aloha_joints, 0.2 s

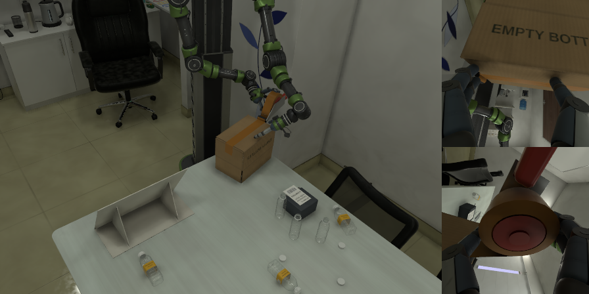R joints -83 5 70 -64 -72 64, 345 242 1027, 89 45 10, -30 40 87, 98, tips 0 -54 145, 12 62 146, -12 61 147. L joints 6 29 48 53 -92 133, 527 133 981, -60 -38 -70, 58 -82 -6, 119, tips 0 69 145, 12 -67 146, -12 -68 147. Torso joints 820. Base. Camera 2005 -515 2131, -75 21 -62, 25 97 2
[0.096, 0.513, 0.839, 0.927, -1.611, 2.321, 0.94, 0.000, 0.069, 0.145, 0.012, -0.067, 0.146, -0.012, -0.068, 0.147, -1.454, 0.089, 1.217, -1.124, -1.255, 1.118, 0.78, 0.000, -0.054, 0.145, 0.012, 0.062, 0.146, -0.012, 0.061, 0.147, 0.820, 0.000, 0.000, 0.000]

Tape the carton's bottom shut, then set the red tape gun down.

[0.091, 0.515, 0.826, 0.914, -1.598, 2.319, 0.96, 0.000, 0.072, 0.144, 0.012, -0.065, 0.147, -0.012, -0.067, 0.147, -1.454, 0.115, 1.134, -1.150, -1.237, 1.166, 0.66, 0.000, -0.018, 0.141, 0.012, 0.030, 0.147, -0.012, 0.025, 0.147, 0.819, 0.000, 0.000, 0.000]
